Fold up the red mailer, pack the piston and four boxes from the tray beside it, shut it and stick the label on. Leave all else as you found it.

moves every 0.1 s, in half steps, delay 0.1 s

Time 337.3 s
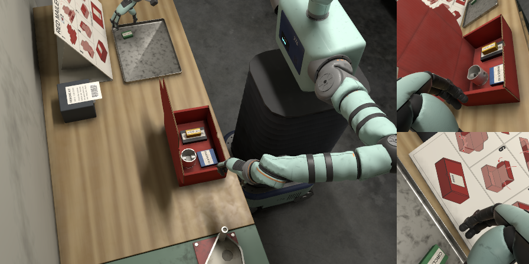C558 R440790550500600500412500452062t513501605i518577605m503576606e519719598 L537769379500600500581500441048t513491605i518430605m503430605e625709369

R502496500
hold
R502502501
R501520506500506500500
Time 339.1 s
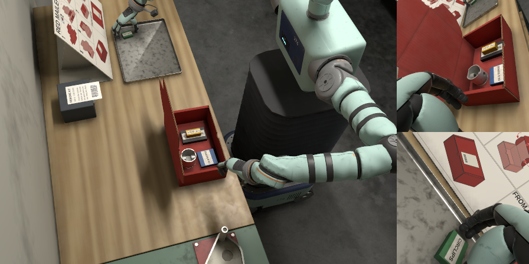C558 R441803551500600500410500457062t513501605i518577605m503576606e516724596 L537769379500600500581500441048t513491605i518430605m503430605e625709369

hold
Rt500502500i500498500m500497500
R502498500t500504500i500495500m500495500
hold
Rt500504500i500495500m500495500
Rt500504500i500495500m500495500
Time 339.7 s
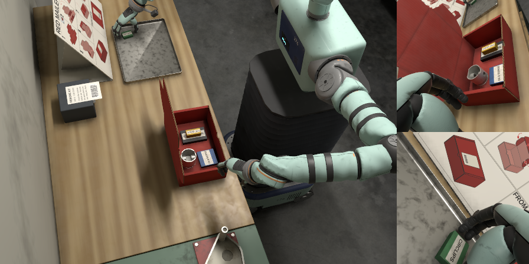C558 R441803551500600500410500457056t513504605i518573605m504572606e516724596 L537769379500600500581500441048t513491605i518430605m503430605e625709369

Rt500504500i500495500m500495500
Rt500504500i500495500m500494500
Rt500504500i500495500m500494500
Rt500504500i500495500m500494500
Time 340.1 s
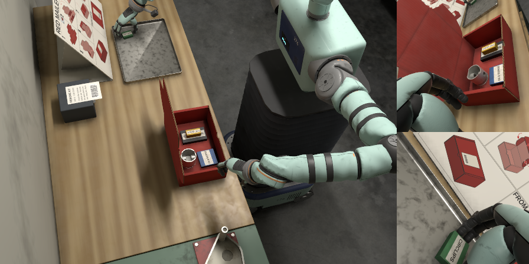C558 R441803551500600500410500457046t513508605i518567605m504567606e516724596 L537769379500600500581500441048t513491605i518430605m503430605e625709369

Rt500504500i500495500m500494500
Rt500504500i500495500m500494500
Rt500499500i500495500m500499500
Ri500497500m500500499
